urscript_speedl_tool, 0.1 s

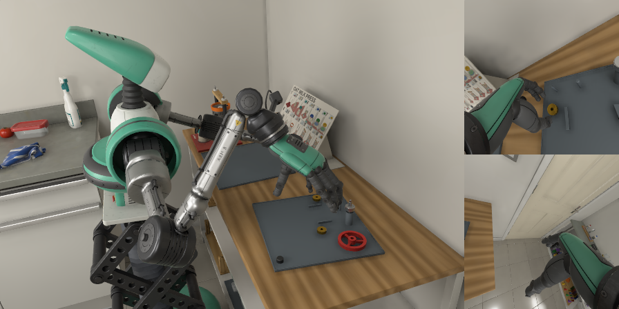R 112 421 641, -1 100 0, 91 0 -40, 96, tips 15 -12 123, 21 106 124, 4 106 125, -13 107 122, -28 104 102. L 249 749 1195, -1 100 1, -83 0 -55, 42, tips 15 -18 124, 24 -75 125, 6 -75 125, -10 -40 66, -21 -39 59. Base. Camera 816, -4 44 90, 100 8 0

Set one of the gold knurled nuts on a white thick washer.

speedl(in_tool([0.000, 0.000, 0.000, 0.00, 0.00, 0.00]), a=5) # right
rq_move(0) # right
set_thumb([0.000, 0.000, 0.000]) # right
set_index([0.000, 0.000, 0.000]) # right
set_middle([0.000, 0.000, 0.000]) # right
set_ring([0.000, 0.000, 0.000]) # right
set_little([0.000, 0.000, 0.000]) # right
speedl(in_tool([0.000, 0.000, 0.000, 0.00, 0.00, 0.00]), a=5) # left
rq_move(143) # left
set_thumb([0.000, 0.000, 0.000]) # left
set_index([0.000, 0.000, 0.000]) # left
set_middle([0.000, 0.000, 0.000]) # left
set_ring([0.000, 0.000, 0.000]) # left
set_little([0.000, 0.000, 0.000]) # left
set_base([0.000, 0.000, 0.00])
